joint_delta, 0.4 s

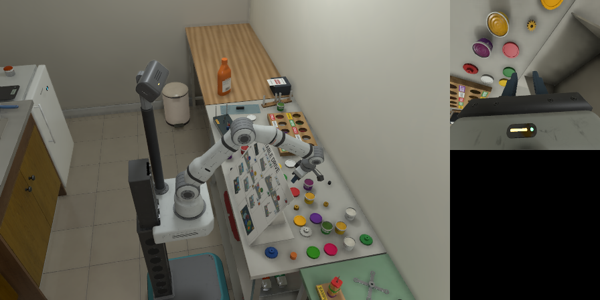R joints 7 33 88 16 72 -136, 603 -10 170, -17 28 -94, -84 -54 -1, 32. Torso joints 606. Base. Camera -1 -1125 1462, 15 72 -67, 98 -20 1

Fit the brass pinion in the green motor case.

R529590483438463298500 B500500500
